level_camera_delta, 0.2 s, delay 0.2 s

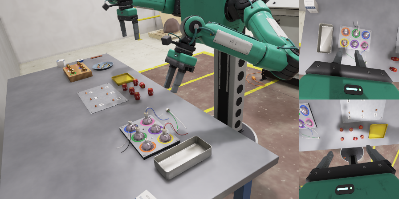R -121 229 1102, 0 100 0, -56 0 83, 110. L 31 341 720, -43 88 -21, -45 0 89, 38. Camera 537, -6 47 88, 99 13 0

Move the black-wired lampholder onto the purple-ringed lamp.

R500500500 L416530491502498497500
